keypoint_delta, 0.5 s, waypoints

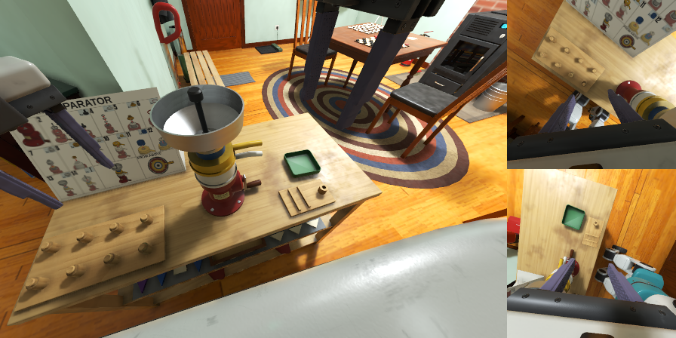R 118 153 255, 0 100 0, 44 0 -90, 80. L -300 239 166, 0 100 0, 44 0 90, 80. Base. Head -15 52. Camera 520, 0 78 62, 100 0 0

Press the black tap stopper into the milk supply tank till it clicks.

done
